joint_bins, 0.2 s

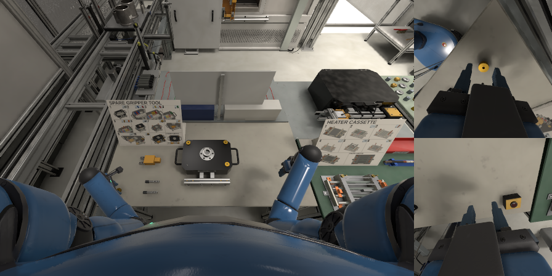R joints 33 -1 109 0 -107 -33, 368 -400 132, 0 0 -100, 0 -100 0, 40. L joints 50 1 90 0 -91 75, 314 488 40, 0 0 -100, 82 57 0, 48. Torso joints 845. Base. Head 0 58. Camera 99 0 906, 53 0 -85, 0 -100 0

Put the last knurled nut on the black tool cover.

128 128 128 128 128 128 108 128 130 116 128 139 128 131 128 128 128 128 128 128
